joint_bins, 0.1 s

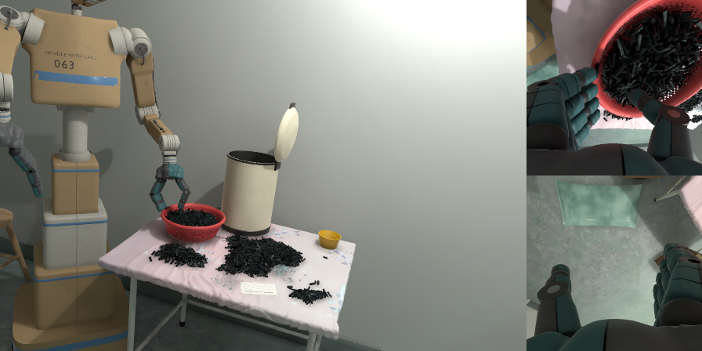R joints 52 13 52 15 -102 -83, 661 -243 1044, 0 0 -100, 0 100 0, 156, tips 0 -96 181, 43 93 184, 14 93 184, -14 93 184, -43 93 184. L joints -25 15 107 14 -66 -119, 285 361 811, 28 3 -96, 43 89 15, 55, tips 0 41 180, 43 -40 184, 14 -40 184, -14 -40 184, -43 -40 184. Torso joints 714. Camera 1938 -162 1472, -83 48 -27, 47 87 13

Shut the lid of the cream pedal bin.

128 128 128 128 128 128 255 128 128 128 128 128 128 128 128 128 128 128 128 128 128 128 129 130 128 129 127 129 87 128 128 128 128 129 128 128 128 128 128 128 128 128 128 128 128
